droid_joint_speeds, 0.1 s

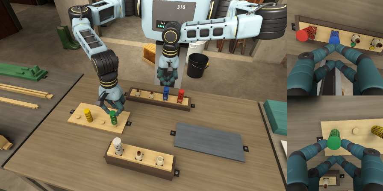R joints 90 32 -97 78 -88 83 -41, 550 -155 99, 0 0 -100, -4 -100 0, 19, tips 19 -19 130, 19 16 131, -19 8 131, -19 -3 131. L joints 102 25 -102 118 -84 79 12, 349 25 128, -1 0 -100, 18 -98 0, 0, tips 18 6 131, 19 -6 131, -19 -7 130, -19 7 130. Torso joints 669. Base. Camera 946 75 598, -70 -19 -69, -25 97 -1

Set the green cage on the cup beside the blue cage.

[0.02, 0.02, 0.01, 0.05, 0.01, 0.02, 0.03, 0.96, 0.000, 0.000, 0.000, 0.000, 0.000, 0.000, 0.000, 0.000, 0.000, 0.000, 0.000, 0.000, 0.00, 0.00, 0.00, 0.00, 0.00, 0.00, 0.00, 1.00, 0.000, 0.000, 0.000, 0.000, 0.000, 0.000, 0.000, 0.000, 0.000, 0.000, 0.000, 0.000, 0.000, 0.000, 0.000, 0.00]
